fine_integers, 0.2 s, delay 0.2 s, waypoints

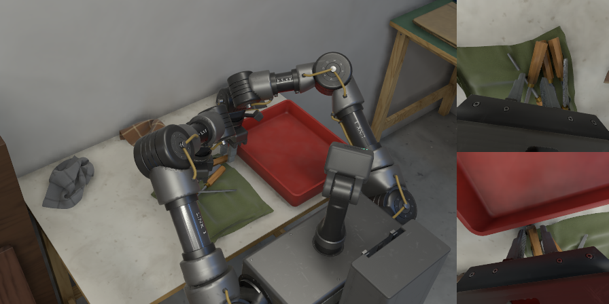R 559 -124 29, 0 7 -100, -100 6 0, 30. L 503 50 42, 7 13 -99, 90 -43 0, 32. Base. Camera -388 659 1212, 56 -46 -69, -61 -79 3
55936,-12404,2917,-21158,22488,811,3000,50269,4984,4179,-25817,-16390,-2001,3151,0,0,0

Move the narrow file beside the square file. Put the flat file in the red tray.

56059,-12246,1517,-21145,22481,809,3000,50392,5141,3179,-25825,-16394,-1987,2871,-22,0,-1
